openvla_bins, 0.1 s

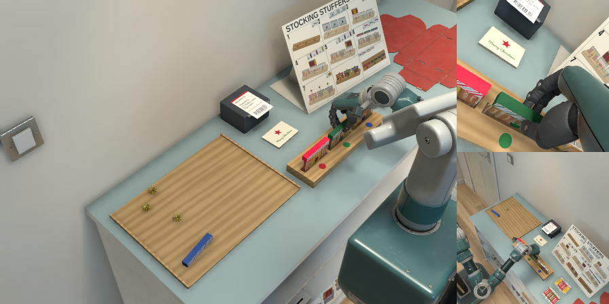R 334 -76 1524, 1 68 73, -70 -52 49, 11, tips 14 34 124, 24 59 125, 6 60 125, -10 43 56, -22 41 51. Base. Camera 1149, -2 -69 -73

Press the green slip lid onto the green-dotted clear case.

128 128 128 128 128 128 0 128 118 131 129 133 130 128 132 130 128 128 128 128 128 128 128 128 128
